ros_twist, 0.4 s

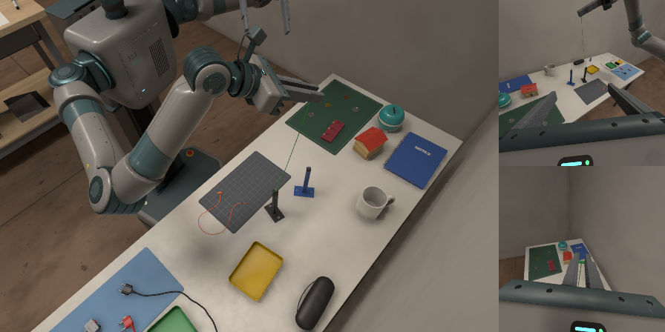R 731 -47 494, 52 69 -50, 80 -61 0, 14. L 427 266 378, 54 -70 -47, -68 -69 24, 128. Camera 907 -550 988, -33 45 -83, 84 54 -4

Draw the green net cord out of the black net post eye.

right_twist: {linear: {x: 0.002, y: -0.102, z: 0.130}, angular: {x: 0.03, y: -0.02, z: -0.31}}
right_gripper: {position: 0.010}
left_twist: {linear: {x: 0.000, y: 0.000, z: 0.000}, angular: {x: 0.00, y: 0.00, z: 0.00}}
left_gripper: {position: 0.128}
